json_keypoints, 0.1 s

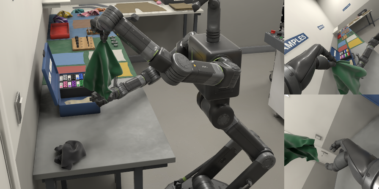R 548 40 1024, 0 97 24, 100 0 0, 52, tips 15 13 125, 24 80 125, 6 80 126, -10 40 66, -22 39 60. L 537 120 1339, 6 -45 -89, -13 88 -45, 0, tips 15 -37 127, 24 -49 125, 8 -52 127, -10 -43 56, -22 -42 51. Base. Camera 679 1623 1808, -18 -88 -44, -98 20 -1
{"right": {"points": [548.5, -76.7, 995.3, 512.2, 39.5, 1024.5, 584.0, 39.9, 1024.2], "thumb": [14.9, 13.2, 124.7], "index": [23.6, 80.1, 125.4], "middle": [6.3, 79.8, 125.7], "ring": [-9.9, 40.1, 66.4], "little": [-21.6, 39.4, 59.6]}, "left": {"points": [529.3, 174.3, 1446.1, 535.3, 129.0, 1334.7, 537.9, 111.4, 1343.8], "thumb": [14.7, -36.8, 126.5], "index": [23.6, -48.7, 125.1], "middle": [8.3, -51.7, 127.0], "ring": [-10.0, -43.0, 55.7], "little": [-21.9, -42.0, 50.8]}, "base": [0.0, 0.0, 0.000]}

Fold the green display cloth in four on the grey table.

{"right": {"points": [553.9, -71.9, 991.8, 515.0, 43.1, 1022.4, 586.8, 45.0, 1022.2], "thumb": [15.0, 12.9, 124.7], "index": [23.6, 80.6, 125.5], "middle": [6.3, 79.9, 125.7], "ring": [-9.9, 40.2, 65.8], "little": [-21.1, 39.7, 59.3]}, "left": {"points": [530.5, 176.8, 1448.7, 535.0, 129.7, 1338.0, 537.0, 112.2, 1347.4], "thumb": [18.1, -68.6, 114.3], "index": [20.1, -37.4, 120.3], "middle": [4.9, -37.8, 119.4], "ring": [-10.4, -42.6, 55.9], "little": [-21.5, -42.0, 50.8]}}
